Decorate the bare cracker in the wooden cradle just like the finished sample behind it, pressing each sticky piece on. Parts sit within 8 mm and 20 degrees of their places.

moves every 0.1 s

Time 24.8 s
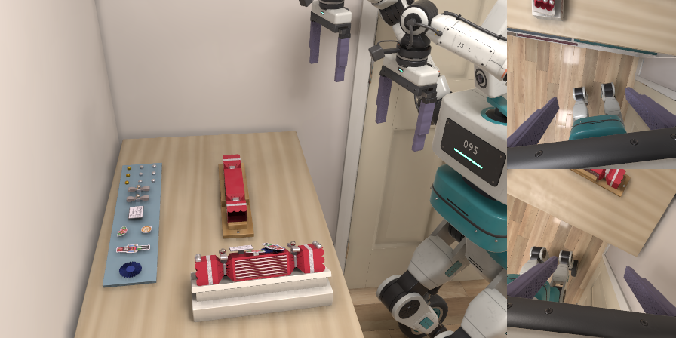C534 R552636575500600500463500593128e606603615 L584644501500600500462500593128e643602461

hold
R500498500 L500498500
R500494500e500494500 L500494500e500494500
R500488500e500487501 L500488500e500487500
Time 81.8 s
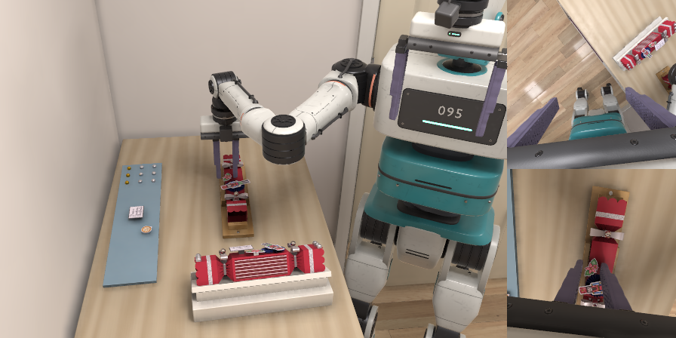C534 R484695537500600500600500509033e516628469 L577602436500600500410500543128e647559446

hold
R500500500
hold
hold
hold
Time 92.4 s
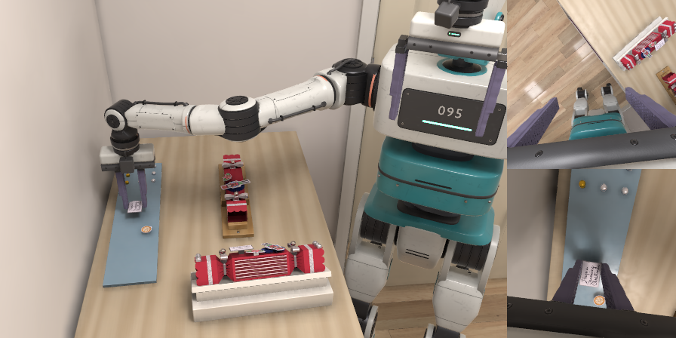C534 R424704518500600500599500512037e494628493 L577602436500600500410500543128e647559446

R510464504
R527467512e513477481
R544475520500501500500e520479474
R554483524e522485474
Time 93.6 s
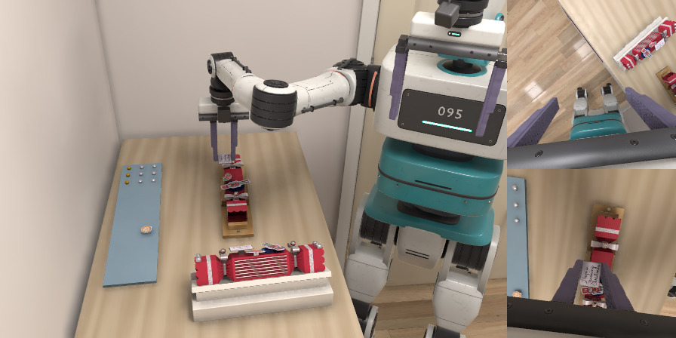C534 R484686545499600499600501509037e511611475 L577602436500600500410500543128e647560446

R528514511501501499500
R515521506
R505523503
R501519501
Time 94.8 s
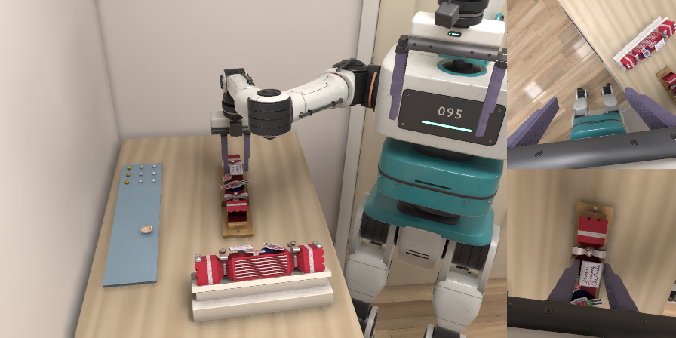C534 R490697547500600500600500508045e509616475 L577602436500600500410500543128e647560446

hold
hold
hold
R500493500
R500488499
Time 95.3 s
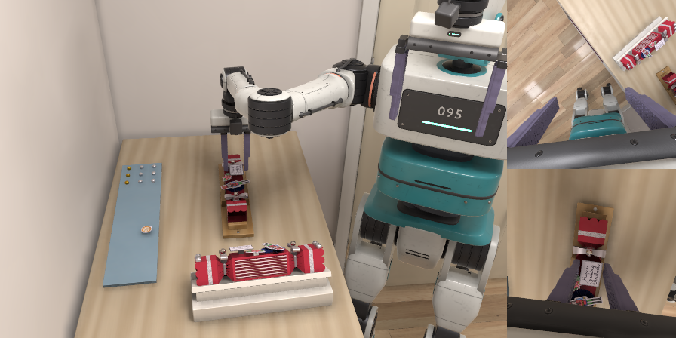C534 R490695547500600500600500508045e510615475 L577602436500600500410500543128e647560446

R501491494
R501497491
R500500493
hold
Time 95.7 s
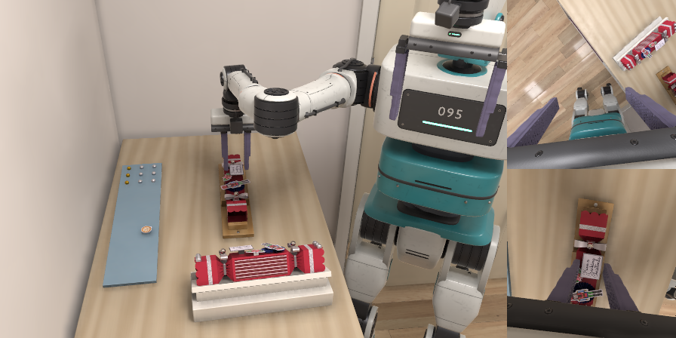C534 R490694544500600500600500508045e512614473 L577602436500600500410500543128e647560446

hold
R500500500500500500460
R500499500500500500460
R500500500500500500460
R500500500500500500468
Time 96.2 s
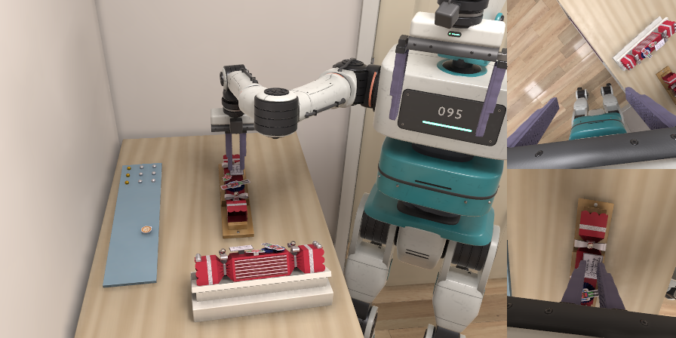C534 R490694544500600500600500508010e513614473 L577602436500600500410500543128e647560446

hold
hold
hold
R500503500
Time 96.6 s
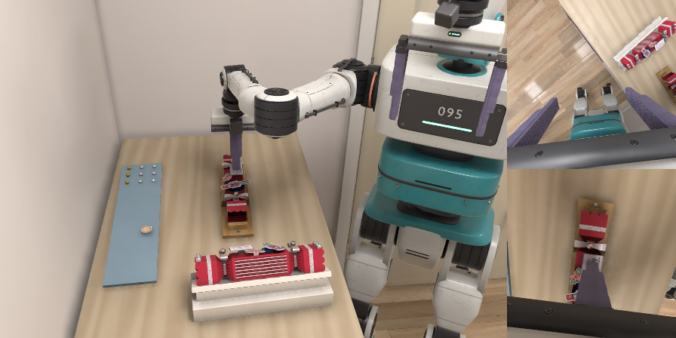C534 R490694544500600500600500508000e513614473 L577602436500600500410500543128e647560446

R500505500
R500505500
R499503500
hold
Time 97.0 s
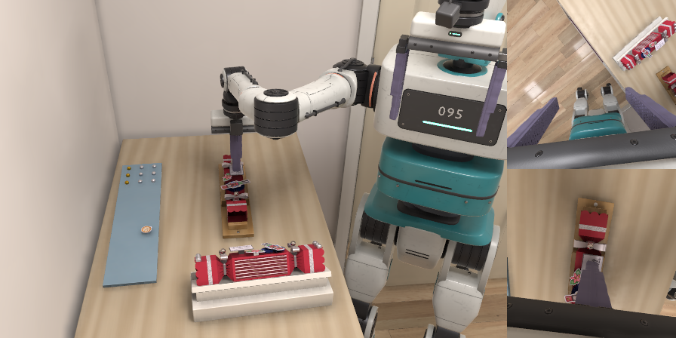C534 R490695544500600500600500508000e512615473 L578602436500600500410500543128e647560446

hold
hold
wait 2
R499496500500499500500
R497488500500497500526
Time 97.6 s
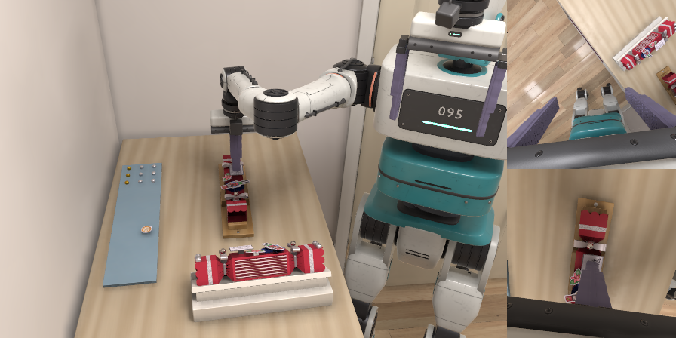C534 R490694544500600500600500509000e512615473 L577602436500600500410500543128e647560446

R487483501500490500500
R474484503500483500500
R458494506500477500500
R446505507500473500500
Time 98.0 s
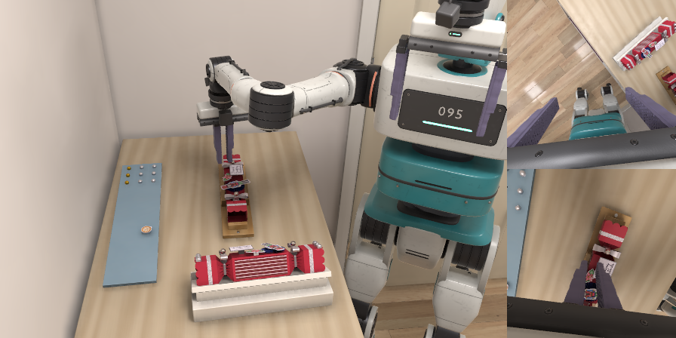C534 R479689545500600500595500532026e509612477 L578602436500600500410500543128e647560446

R440510508500470500500
R439511508500467501500
R439511508500466501500
R440511507500465501500e476507533
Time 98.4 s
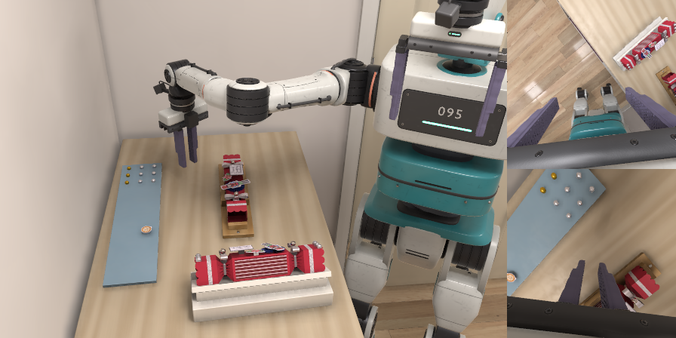C534 R453693549501600500569499572026e497616489 L577602436500600500410500543128e647560446

R444510506500465502500e478506534
R449509506500466502500e481507534
R456510506500468502500
R462511505500470502500
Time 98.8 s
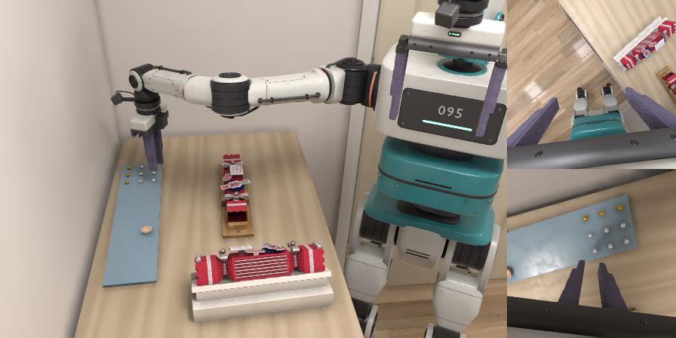C534 R431697552501600500525500597026e488619505 L577602436500600500410500543128e648559446

R470512503500473502500
R477512502500477501500
R483509502500484501500
R488506502499491501500
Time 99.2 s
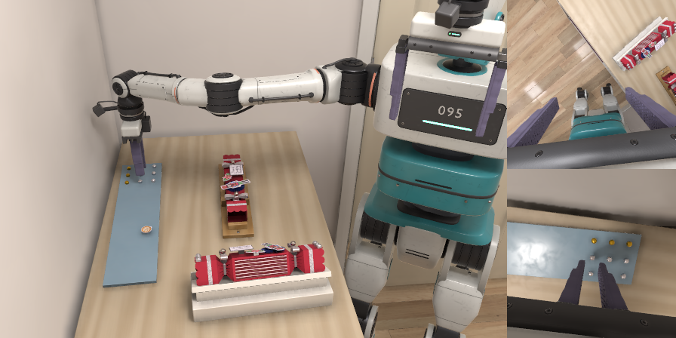C534 R421702553501600500492500600026e485624516 L577602436500600500410500543128e648559446

R493503501
R498501500500499501500
hold
hold
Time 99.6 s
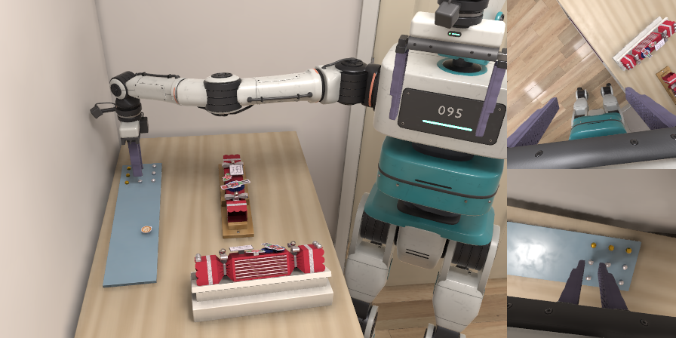C534 R419703553500600500488500599026e484625517 L577602436500600500410500543128e648559446

R500505499
R500511499
R500516499
R501517500
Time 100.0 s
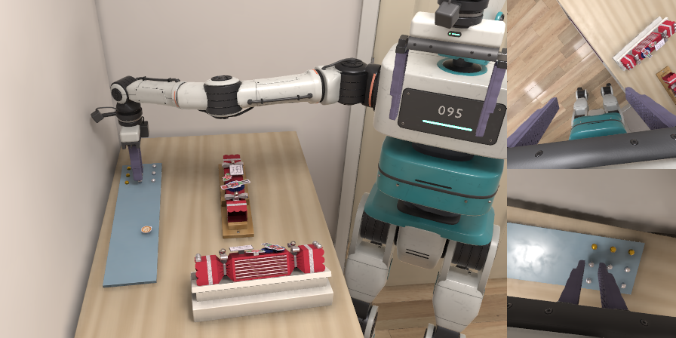C534 R419707553500600500488500599026e484627518 L577602436500600500410500543128e648559446

R500514500
R500510500
R500505500
hold
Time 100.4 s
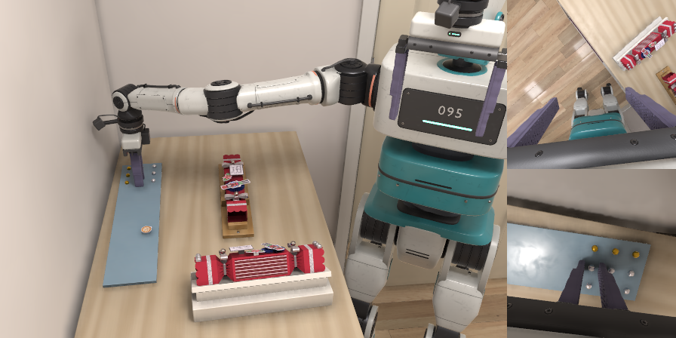C534 R419711553500600500488500599026e484630518 L577602436500600500410500543128e648559446

hold
R500500500500500500474
hold
hold
hold
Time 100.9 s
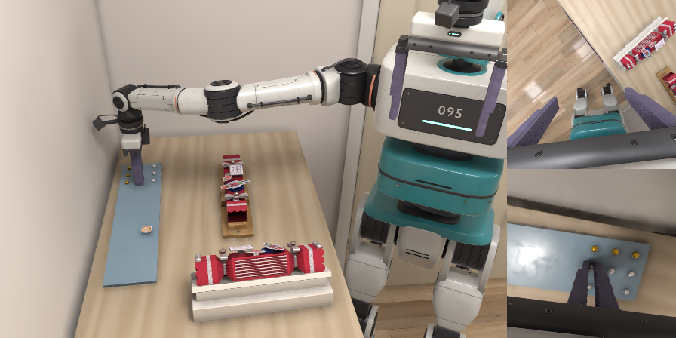C534 R419711553500600500488500599010e484630518 L577602436500600500410500543128e648559446

hold
hold
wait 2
R500492500
R501482500e500487496
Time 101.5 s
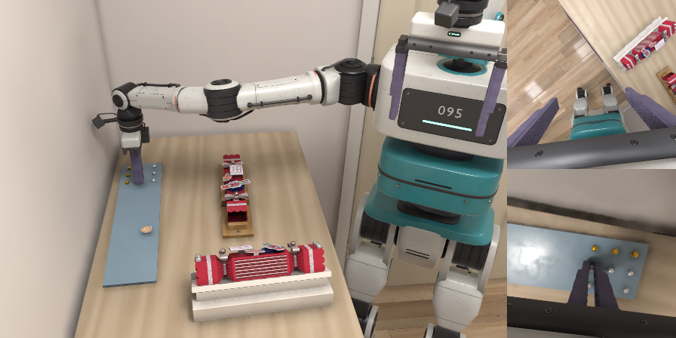C534 R419709553500600500488500599010e484629518 L577602436500600500410500543128e648559446

R503471498e502479492
R507465495
R521466484
R537472474500501500500
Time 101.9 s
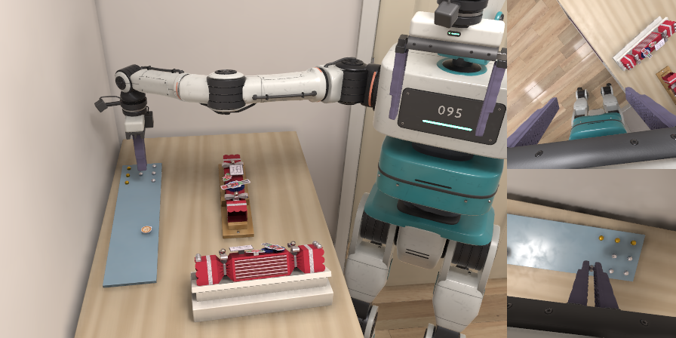C534 R426695548499600500488500599010e487619509 L577602436500600500410500543128e647559446

R546480466
R550490464e532486447
R550495464e535489452
R551496463500501498500e539492455
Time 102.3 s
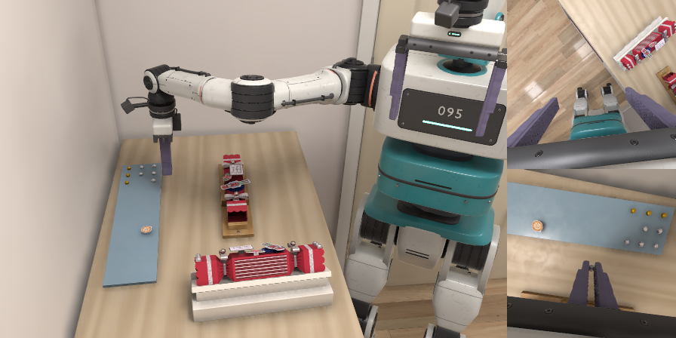C534 R447690533498600500489500599010e501612485 L577602436500600500410500543128e647559446

R551496462e543491459
R552497462
R551496463
R549496464500501498500
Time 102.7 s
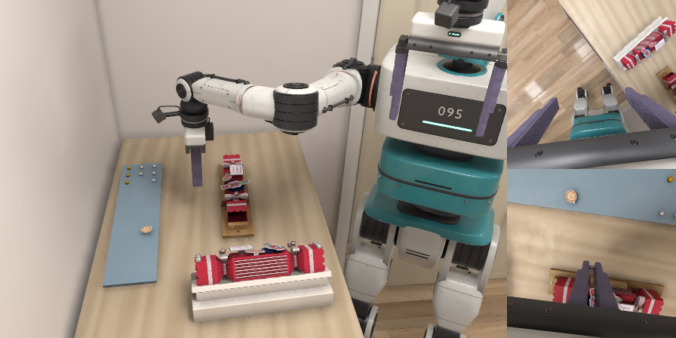C534 R468688516498600500490500600010e521609468 L577602436500600500410500543128e647560446

R546497467
R542499470
R534505475e541499487
R526512482500501499500e529505492
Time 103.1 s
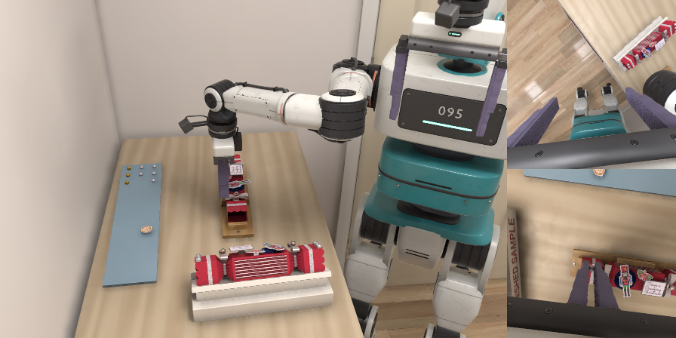C534 R485689504499600500491500600010e542609460 L577602436500600500410500543128e647559446

R515519490e515510495
R505522496e503512497
R500519499e497509499
R500513500
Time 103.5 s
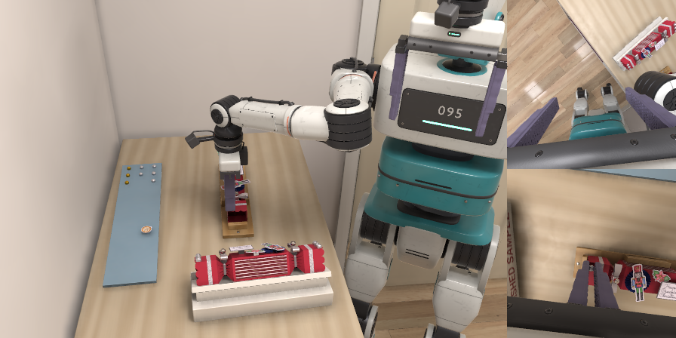C534 R487697503500600500492500600010e546613458 L577602436500600500410500543128e647559446

R500506500
R500502500
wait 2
R500500500500500500510
hold
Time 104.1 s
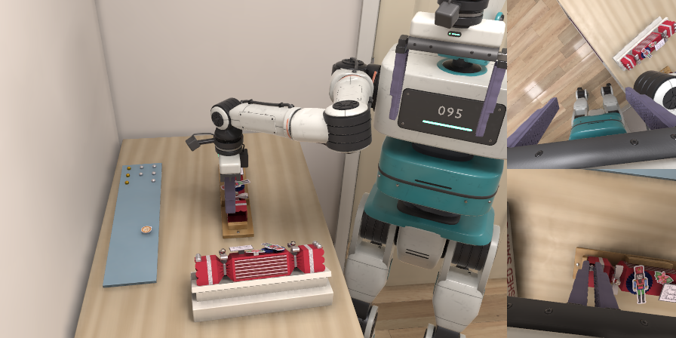C534 R487698503500600500492500600010e545614458 L577602436500600500410500543128e647559446

hold
hold
hold
hold
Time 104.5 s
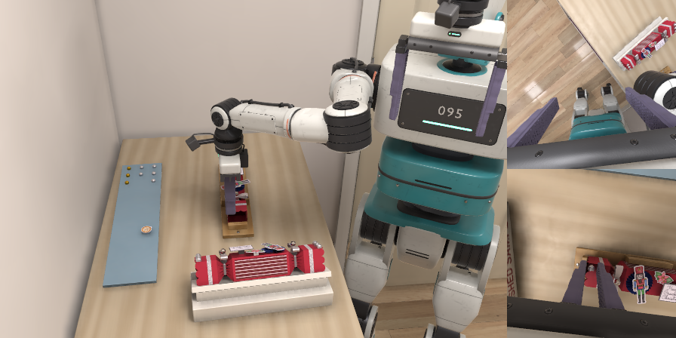C534 R487698503500600500492500600020e545614458 L577602436500600500410500543128e647559446

R500492500
R499484501500500500506
R495477505
R488476510
